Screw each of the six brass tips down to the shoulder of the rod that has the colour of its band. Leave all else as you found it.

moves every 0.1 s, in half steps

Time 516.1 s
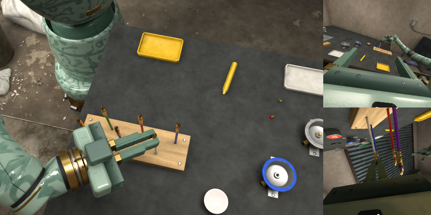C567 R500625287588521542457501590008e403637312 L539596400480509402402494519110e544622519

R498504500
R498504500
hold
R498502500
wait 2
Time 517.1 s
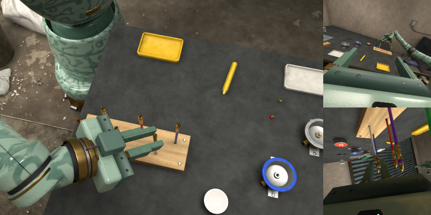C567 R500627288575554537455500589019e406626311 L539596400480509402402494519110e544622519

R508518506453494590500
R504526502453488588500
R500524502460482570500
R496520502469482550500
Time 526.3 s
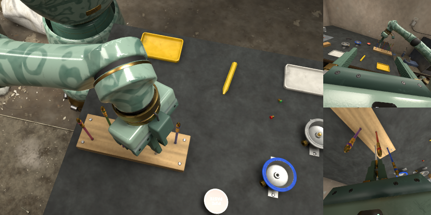C567 R501633285521596483560501580007e423597318 L539596400480509402402494519110e544622519

R492498498502622498500
R490498499500624498500
R490500501500624500500
R490500503500626500500
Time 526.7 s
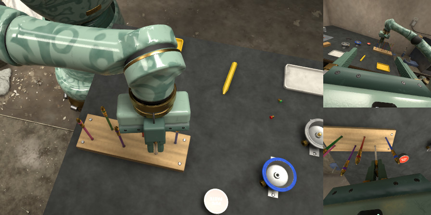C567 R499633284497596473600501493007e432591324 L539596400480509402402494519110e544622519

R492500506500618498500
R496498506500574498500
hold
R500498502498504500500
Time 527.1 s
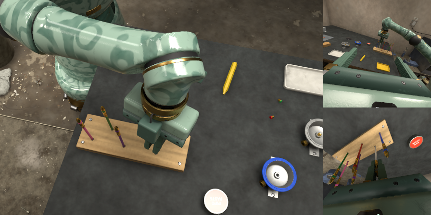C567 R498633285486596477587501451007e442592331 L539596400480509402402494519110e544622519

hold
hold
R504498500500450500507
R510500501500400500500e426486458
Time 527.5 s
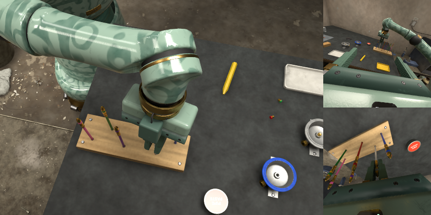C567 R499633285491596474596501471014e440591330 L539596400480509402402494519110e544622519

R510498503500376500500
R510496503500374500500
R510498503500376500500
R508500504500378500500
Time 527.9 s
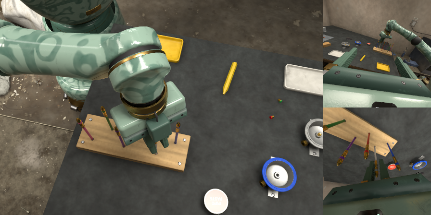C567 R501633285515596478582501557014e426593320 L539596400480509402402494519110e544622519

R506498506498376500500
R504498508498378500500
R503500510500376500500
R501500510500376502500
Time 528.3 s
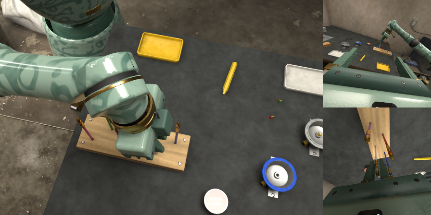C567 R502633287527596498507500600014e424601317 L539596400480509402402494519110e544622519

R499500512498378502500
R497500512498386500500
R498500508500424500500
R498500504500470500500
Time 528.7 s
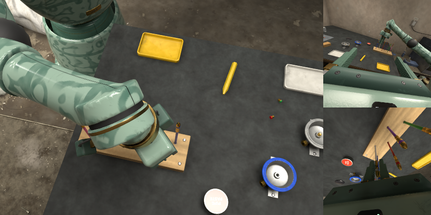C567 R501633288523596516444500583014e434602322 L539596400480509402402494519110e544622519

hold
hold
R500498494500552500495
R503496490500600500500e438498470
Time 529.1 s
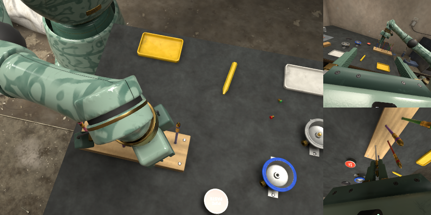C567 R502633288525596510464500593009e432603320 L539596400480509402402494519110e544622519

R499498490500622500497
R499498490500624498500
R496498492502624498500
R494498492502626498500
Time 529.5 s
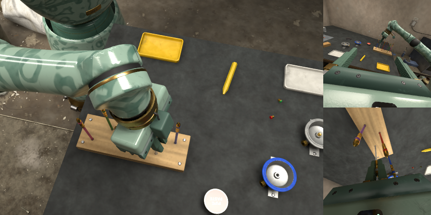C567 R501633286523596487550500586007e423599317 L539596400480509402402494519110e544622519

R492498494500626498497
R490500495500624498500
R490500497502624498500e544460535
R490500499502624500500
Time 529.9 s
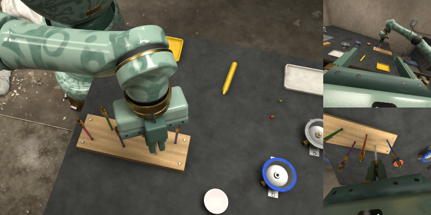C567 R499633284503596473599501515007e429592322 L539596400480509402402494519110e544622519

R490500501500624500500
R490500503500616498500
R494500504498572498500
R498500502498528500500
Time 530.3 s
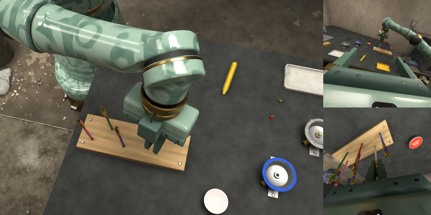C567 R498633285486596476587501451007e442591331 L539596400480509402402494519110e544622519

hold
hold
R504500500500450498507
R508500498500400500500
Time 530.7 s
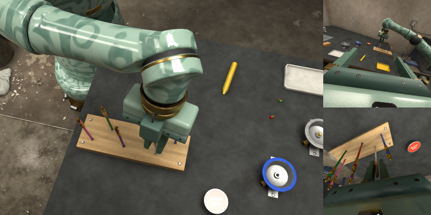C567 R499633285491596474595501470014e440591330 L539596400480509402402494519110e544622519

R508496498498376500500
R510498501500374500500
R510498505500374500500
R508498504500374500500e458532470
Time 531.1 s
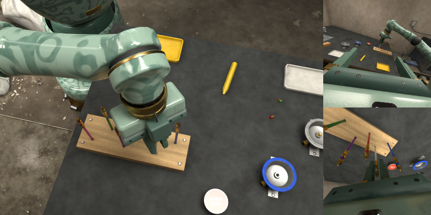C567 R501633285515596478582501557014e426594320 L539596400480509402402494519110e544622519

R506498506500376500500e473534478
R506500508500378500500
R503500510500378500500
R499500510498378500500
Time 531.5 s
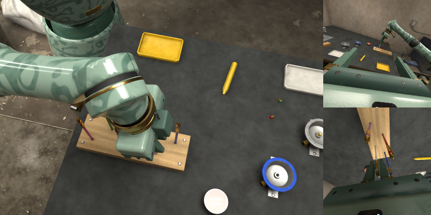C567 R502633286526596495518500598014e424601317 L539596400480509402402494519110e544622519

R499500512498376500500
R497500512498384502500
R498500508500426502500
R498498504500472500500
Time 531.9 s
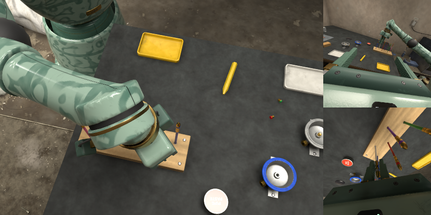C567 R501633288523596516444500583014e434602322 L539596400480509402402494519110e544622519

hold
R498498500498500500500
hold
hold
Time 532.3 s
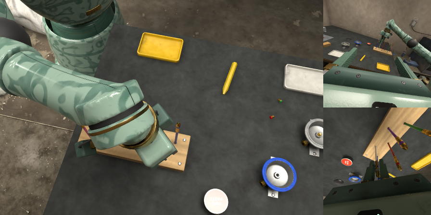C567 R501633288523596515444500583014e434602322 L539596400480509402402494519110e544622519

R502498496500550500495
R502498494502600498500e440498467
R500498492502622498497
R498498492502624498500
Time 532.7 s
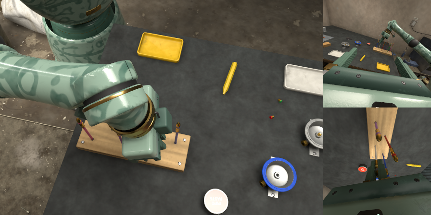C567 R502633287527596498507500600007e425601318 L539596400480509402402494519110e544622519

R496500492500624498500
R494500494500626498497
R492500496502624498500
R490500497502626498500
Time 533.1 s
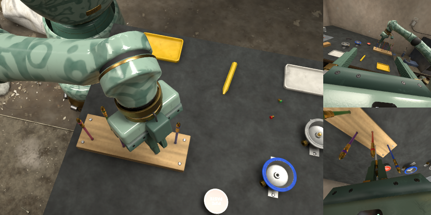C567 R501633285515596477583500556007e424595319 L539596400480509402402494519110e544622519

R490500499502624500500
R490500501502624498500e562468541
R490500503500626498500
R490500505500618498500
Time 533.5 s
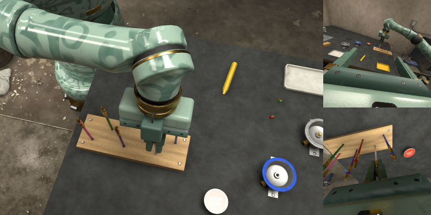C567 R498633284491596474596501470007e435590327 L539596400480509402402494519110e544622519

R496500506500574498500
hold
R500500502
hold
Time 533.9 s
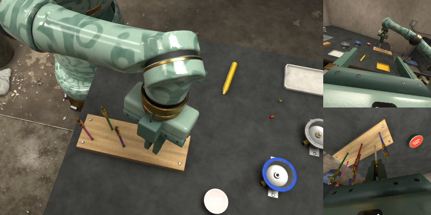C567 R498633285486596476587500450007e442591331 L539596400480509402402494519110e544622519

R502500502498492500507
R504500500500450500500
R508500500500404500500
R508496498498380498500
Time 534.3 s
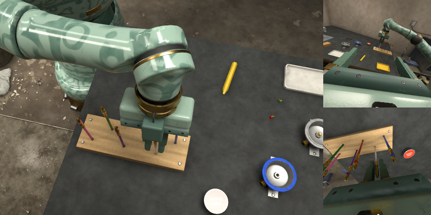C567 R499633285494596473598501482014e435590327 L539596400480509402402494519110e544622519

R510498501498376498500
R510498503500376500500e446524465
R508500506500378502500
R506498508500378500500
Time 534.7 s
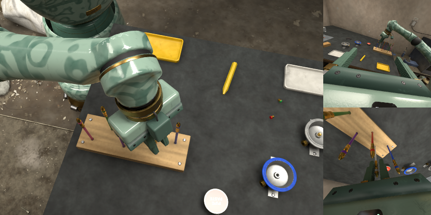C567 R501633286520596481568500574014e424595319 L539596400480509402402494519110e544622519

R504498508500376500500
R502500508498376500500
R501500512498376500500
R499500512498376502500
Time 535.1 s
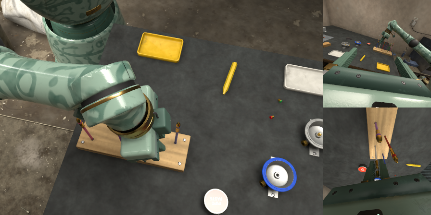C567 R501633287528596504485500599014e424602317 L539596400480509402402494519110e544622519

R497500512498384502500
R498502508500424500500
hold
R498498500498496500500
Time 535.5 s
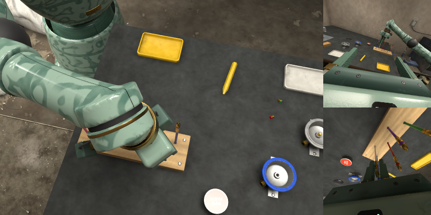C567 R501633288523596516444500583014e434602322 L539596400480509402402494519110e544622519

hold
hold
R502498496500550502495
R502498492500600502500
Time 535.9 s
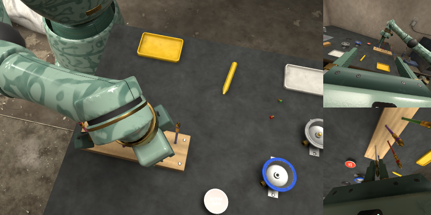C567 R502633288525596510464500593009e432602320 L539596400480509402402494519110e544622519

R500498492500622500496e439488477
R500498492502624498497
R496498492502624498500
R494498494502624498500
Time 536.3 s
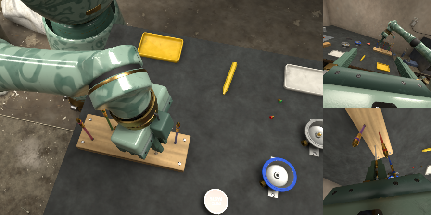C567 R501633286523596486550500586007e423599317 L539596400480509402402494519110e544622519

R494498496500624498500
R492498498500624498500
R492500500502624498500
R490500501502622498500
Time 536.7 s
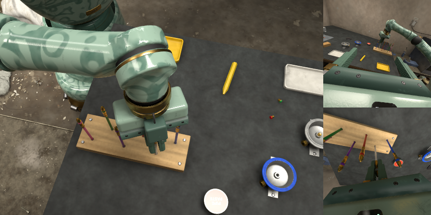C567 R500633284504596473599500515007e428592322 L539596400480509402402494519110e544622519

R490500503502624498500
R492500506500616498500
R496500506500572498500
R500498504500528498500
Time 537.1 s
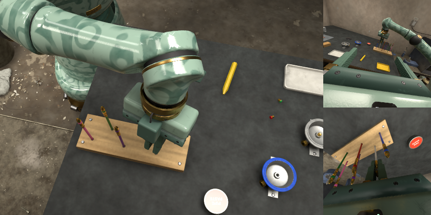C567 R498633285486596476587500451007e441591331 L539596400480509402402494519110e544622519

hold
hold
R506500500500448500507e461486480
R510500501500398500500
